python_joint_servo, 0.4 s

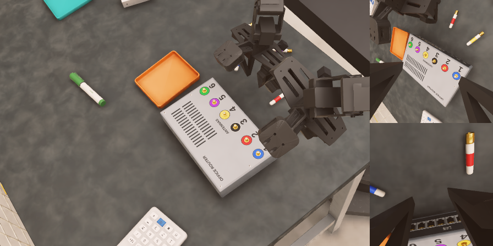R joints 50 29 92 -14 51 55, 404 -118 47, 25 2 -97, -5 100 0, 40. L joints 39 26 70 27 58 38, 455 45 209, 10 -59 -80, -11 80 -59, 66. Camera 708 358 916, -11 -48 -87, -83 53 -18
right.servo_j([0.872, 0.498, 1.598, -0.240, 0.881, 0.960])
right.gripper.move(0.040)
left.servo_j([0.685, 0.453, 1.220, 0.477, 1.014, 0.671])
left.gripper.move(0.066)

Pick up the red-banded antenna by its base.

right.servo_j([0.901, 0.508, 1.586, -0.249, 0.888, 1.002])
